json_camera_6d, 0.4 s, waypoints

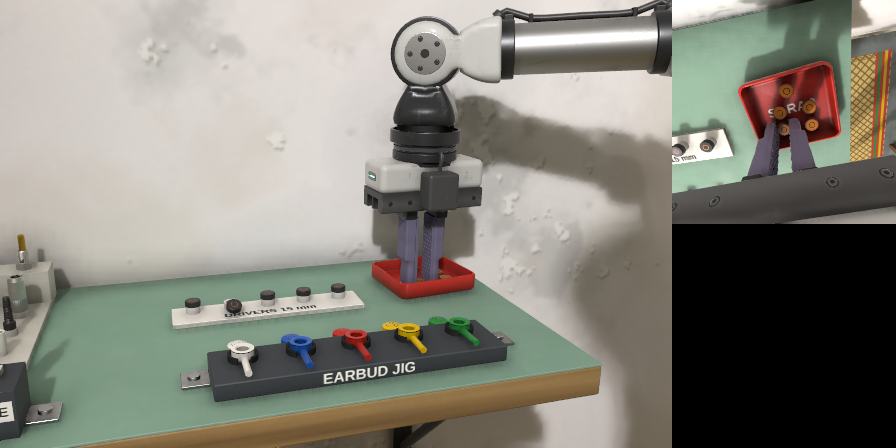R 88 51 668, -1 97 26, 94 -8 32, 14. Camera 240, 0 -97 -25
{"arm": {"position": [0.088, 0.051, 0.668], "rotation": [-0.329, -0.247, 0.911, 0.944, -0.080, 0.319], "gripper": 0.014}}

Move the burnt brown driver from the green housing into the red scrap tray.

{"arm": {"position": [0.088, 0.051, 0.667], "rotation": [-0.329, -0.247, 0.911, 0.944, -0.080, 0.319], "gripper": 0.029}}
